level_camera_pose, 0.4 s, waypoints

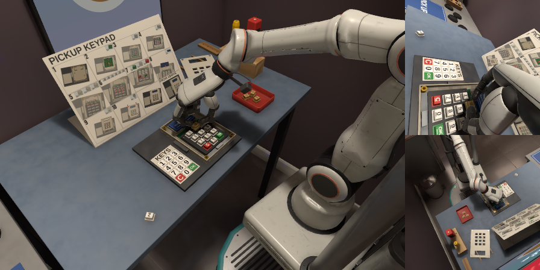R -17 630 643, 0 100 0, -99 0 -15, 6, tips 24 47 154, 25 86 157, 9 63 89, -14 60 80, -31 59 73. Base. Camera 1542, 1 73 69, 100 -1 0
R496658411500600500401500485006t500500500i500500500m500500500r500500500l500500500 B500500500

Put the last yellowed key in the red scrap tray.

R502653416500600500400500490000t501504499i501496498l501500500
